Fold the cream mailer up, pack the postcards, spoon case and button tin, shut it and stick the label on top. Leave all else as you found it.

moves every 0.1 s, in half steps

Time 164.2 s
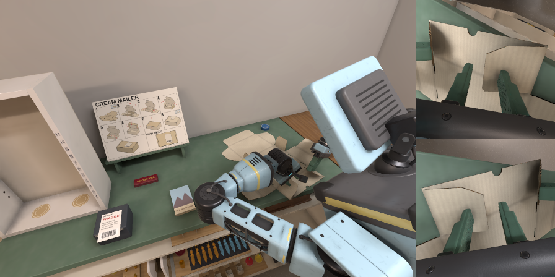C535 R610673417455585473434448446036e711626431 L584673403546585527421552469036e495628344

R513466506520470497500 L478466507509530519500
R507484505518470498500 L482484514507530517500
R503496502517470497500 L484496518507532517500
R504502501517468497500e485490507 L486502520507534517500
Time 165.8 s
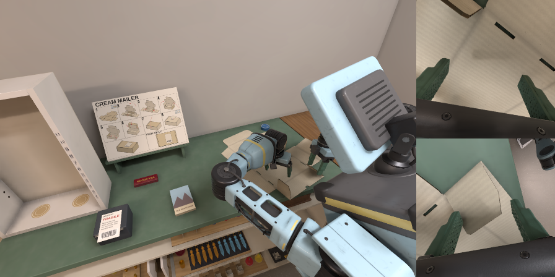C535 R614674418481597487509489401068e701621435 L573676419520598509420511559096e508622359

R519510511512468494536 L493522524500534514500
R517510510509468494500 L493520524500534514500
R519512511509466494500 L491520526500534514500
R519512511511466495500e501496498 L493520527500534514500
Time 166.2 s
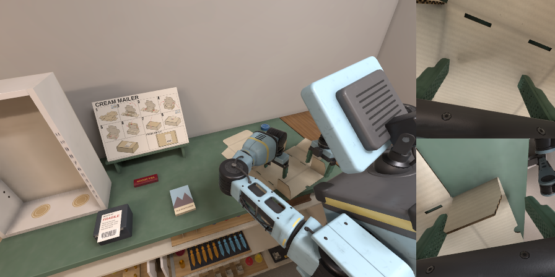C535 R618677421488599491533496406104e701622435 L572680425511599505437503577096e514623364

R519510511511468495500e504492498 L494522523499530512500
R522504513508476496500 L495530514500518507500
R523502516505484496500 L497536505
R514502512 L500528500
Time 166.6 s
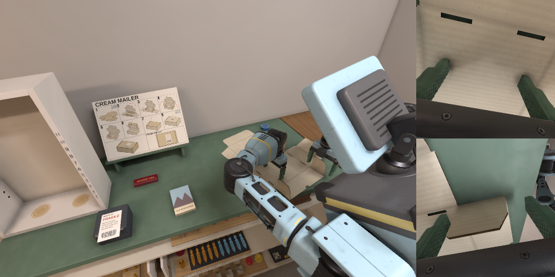C535 R623678423492600496550500414104e703621434 L571684428506600503449500586096e518624367

R505502506501498498500
hold
hold
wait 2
R497502505
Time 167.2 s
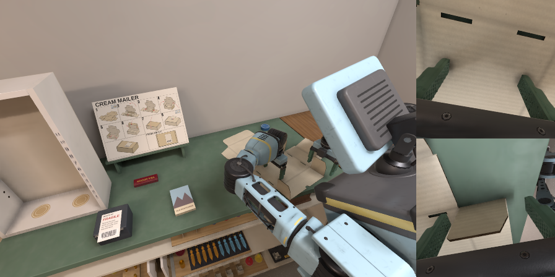C535 R624678424493600496551500414104e704621434 L571684428505600503449500586096e518624367

hold
hold
hold
R489498522
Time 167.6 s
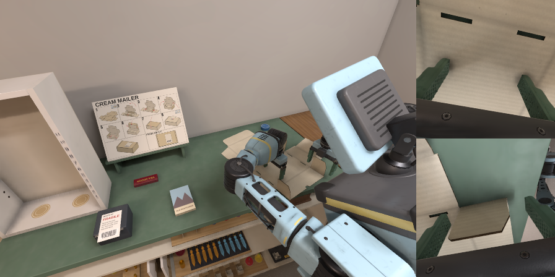C535 R624678424493600496551500414104e704621434 L571684428505600503449500586096e518624367

R481494538
R481482538
R484470530500498500500
R485464528
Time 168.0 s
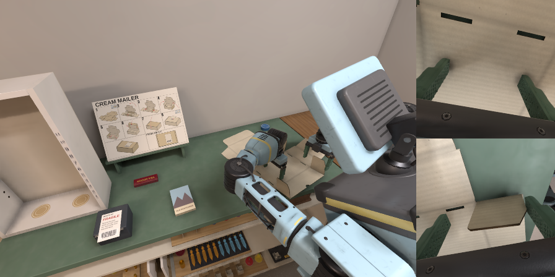C535 R620674430493600495552500414104e701620435 L571684428505600503449500586096e518624367

R481464531502500501486
R481464531
R481468531500500500470 L501528498500502500500
R481480533
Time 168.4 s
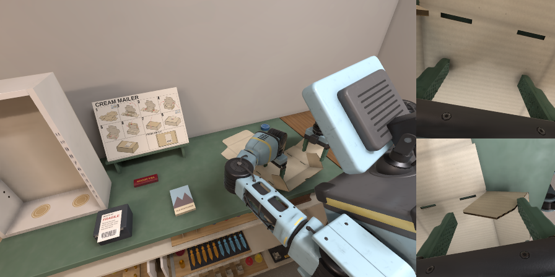C535 R617666435493600495552499415077e697617436 L571684428505600503448500585096e518624367

R481490533502502501483e485490504
R482496532e485492504
R482502532e485498504
R480506535e482500504 Le497506498
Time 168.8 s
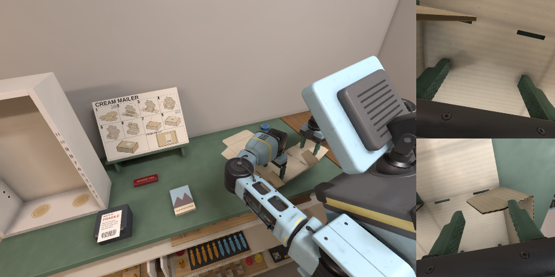C535 R614664441493600495552499414061e693615437 L571684428505600503448500585096e518624367

R478512538
R477518535
R481522531 L501520498
R486526527 L501482498498502499500
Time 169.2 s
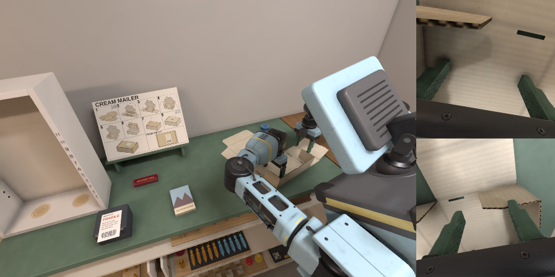C535 R609666448493600495552499414060e689616438 L571684428505600503448500586096e518624367

R491526520 L504438498496500499500
R496522509 L506406495496500499500
R500518503 L513406485496500499500e507448500
L521438473490500500500e507458500
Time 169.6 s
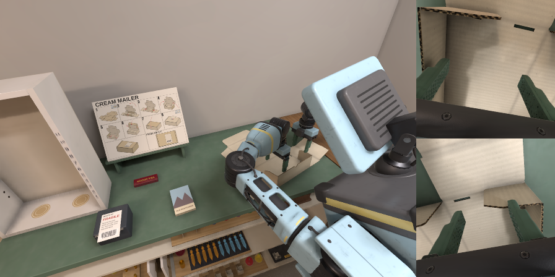C535 R608668450493600494551499414060e687617438 L572669426506600500448503586096e519616367

L528472461487500501500
L528520461486500500500
L520556472488500499500
L508590489491500499500
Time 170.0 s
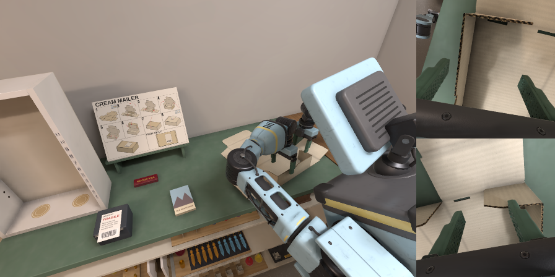C535 R608668450493600494552498414061e687618438 L578671418505599491448511585096e520616368

L499598502495500497500e503552507
L497578505497500498500e502536501
L498546503
L499534502
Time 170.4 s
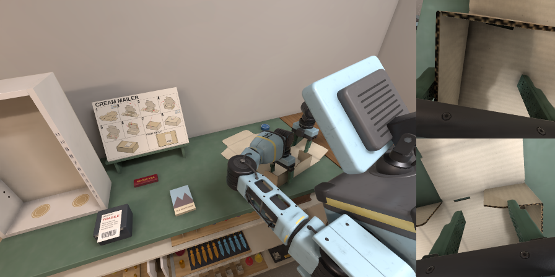C535 R608667450493600495552499414060e687617438 L577683418506599490448511585095e521623369

hold
L499532502
hold
R499516504502500501540
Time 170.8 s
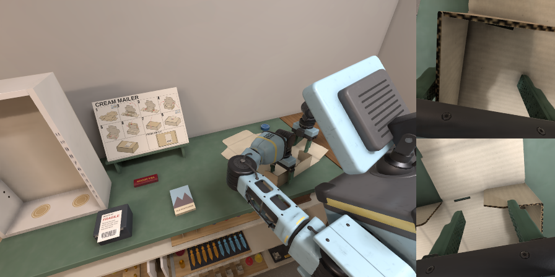C535 R608667450493600495552499414060e687617438 L577683418504600492448509585095e521623369

R497502508502498501540
R492490514500498500535
R477484540
R459478569
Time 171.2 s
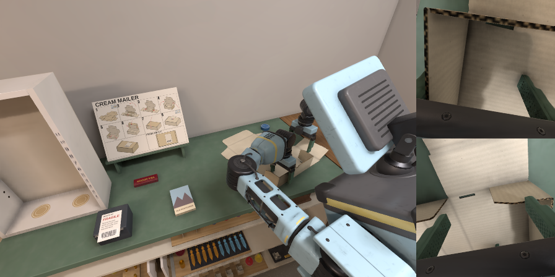C535 R606664454493600495552500415104e684616438 L578684418504600492448509585095e520623369

R447488585e427488502
R444502590
R448518583503500500500
R460540567
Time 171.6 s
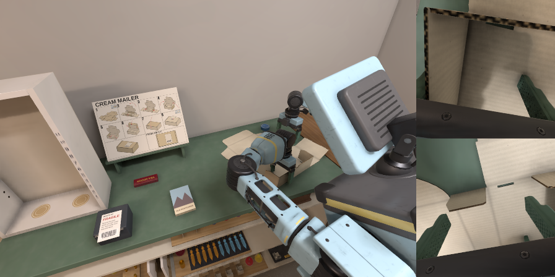C535 R595664470493600495552500415104e667616438 L578684418504600492448509585095e520623369

R476568544
R493586517
R506562495e519522504
R516522482
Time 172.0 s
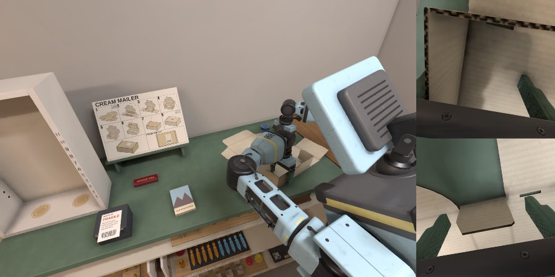C535 R593677474493600496552500415104e663622438 L578684418504600492448509585095e520623369

R517486480
R515474479
R515470479
R517468476
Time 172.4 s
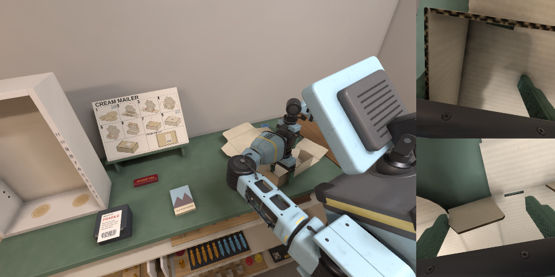C535 R596673470492600497552502415105e670620439 L578684418504600492448509585095e520623369

R519470469494500498500
R522472466492500497500
R524478466492498494500
R525486464490498493489e521484498 Le505524503
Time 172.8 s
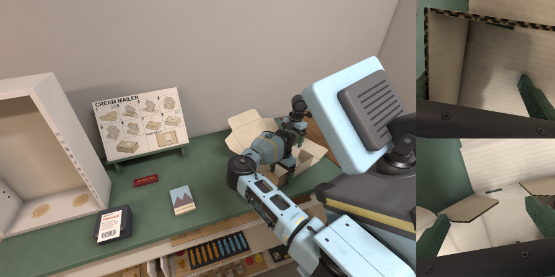C535 R601665462493600495552499415105e676617439 L578684418504600492448509585095e520623369

R523494467490500493500
R520500472489500492489
R516506477487500494500
R515510479489500495496
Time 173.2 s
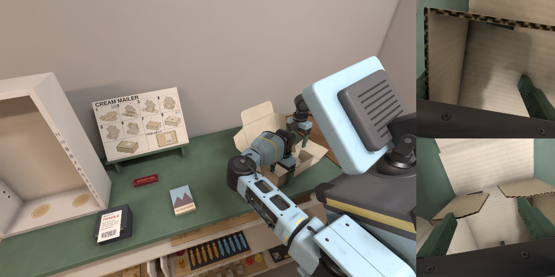C535 R605663456497599488552492415084e679615438 L578684418504600492448509585095e520623369

R515518479493500495500
R514522480
R512528484
R511534488498500499495
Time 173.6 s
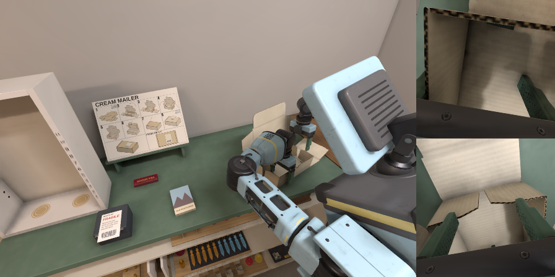C535 R608665451498599487552490415080e682616438 L578684418504600493448509585095e520623369

R505536496505500503500
R498532503513500509494
R492530504
R492528497
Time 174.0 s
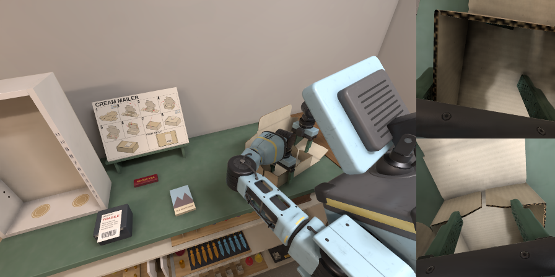C535 R608667450492600495552500415068e687617438 L578684419504600492448509585095e520623369

hold
R498526499498500499500
hold
hold
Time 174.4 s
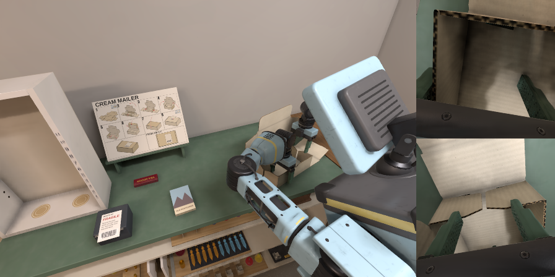C535 R607667450493600495552499415068e686618438 L578683419504600492448509585094e520623369

L498508499492502494500
L498484499493500495500
L498442499496498495500e491468491
R502526501 L500404497503496495500e490448490
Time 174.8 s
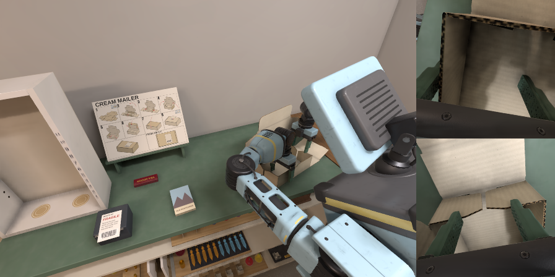C535 R607667450493600494552499415068e686617438 L577678418506599491447511584096e519620368

Re497504500 L495400494507492497500e481444482
L487416491505488496460
L475434490505484493460
L463462483504478491460
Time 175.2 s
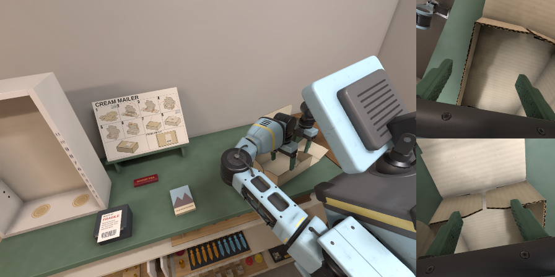C535 R607667450492600494552499415067e686617438 L575660416510599497441508580081e514611363

L449480479505472489460
L441496476505468486460
L435504474503466485460e436512435
R502526501500500497500 L435506474503466485463e438512429
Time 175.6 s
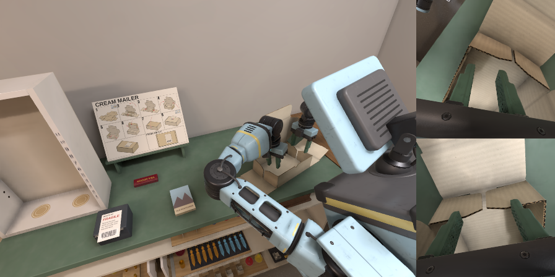C535 R607667450492600494552499415067e686617438 L563657410519598504425512565023e501612351

L435506474503466485500e441514424
L435506474503466485500
L437506475503466485500
L439508476503466485500
